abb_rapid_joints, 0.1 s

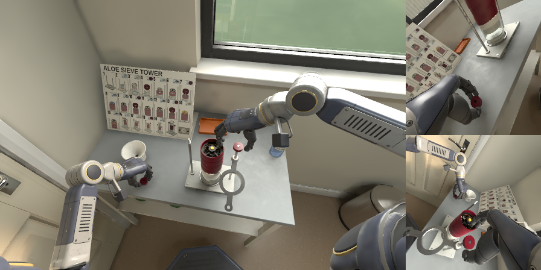R joints 62 87 -86 114 97 -59 -15, 408 -127 247, 1 0 -100, 42 91 0, 61, tips 15 9 124, 24 85 125, 7 85 125, -10 40 66, -22 39 60. L joints 91 14 -86 102 42 -77 -47, 418 194 34, 0 0 -100, -71 71 0, 23, tips 14 -27 124, 24 -65 126, 6 -64 125, -10 -43 56, -22 -41 51. Torso joints 608. Base. Head -5 52. Camera 108 -7 683, 62 -5 -78, -9 -100 0
T_ROB_R: MoveAbsJ [62.1,86.6,-86.4,114.5,97.1,-58.5,-15.2], vmax, fine, tool0;
T_ROB_R: g_MoveTo 60.6;
T_ROB_R: Set_thumb [15.0,9.1,124.3];
T_ROB_R: Set_index [23.8,84.7,125.1];
T_ROB_R: Set_middle [6.5,84.7,125.1];
T_ROB_R: Set_ring [-10.2,40.5,65.9];
T_ROB_R: Set_little [-21.7,38.7,59.9];
T_ROB_L: MoveAbsJ [91.2,14.4,-86.4,102.0,41.7,-76.8,-46.9], vmax, fine, tool0;
T_ROB_L: g_MoveTo 23.1;
T_ROB_L: Set_thumb [14.5,-26.6,124.3];
T_ROB_L: Set_index [23.8,-65.0,125.8];
T_ROB_L: Set_middle [6.2,-64.4,125.0];
T_ROB_L: Set_ring [-10.4,-43.0,56.2];
T_ROB_L: Set_little [-22.0,-41.5,51.3];
Set_torso [608.0];
Set_base [0.0,0.0,0.0];
Set_head [-5.1,51.6];

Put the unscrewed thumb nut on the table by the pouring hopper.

T_ROB_R: g_MoveTo 60.3;
T_ROB_R: Set_thumb [14.7,9.6,124.3];
T_ROB_R: Set_index [23.8,84.9,125.0];
T_ROB_R: Set_middle [6.5,84.9,124.8];
T_ROB_R: Set_ring [-10.3,40.2,65.2];
T_ROB_R: Set_little [-21.4,38.6,59.9];
T_ROB_L: MoveAbsJ [91.2,14.4,-86.4,102.0,41.6,-76.8,-46.8], vmax, fine, tool0;
T_ROB_L: g_MoveTo 8.6;
T_ROB_L: Set_thumb [15.5,-36.9,121.5];
T_ROB_L: Set_index [22.8,-58.9,124.4];
T_ROB_L: Set_middle [6.1,-59.3,123.2];
T_ROB_L: Set_ring [-10.7,-42.6,55.7];
T_ROB_L: Set_little [-21.2,-40.6,52.0];
Set_base [-0.1,0.0,0.0];
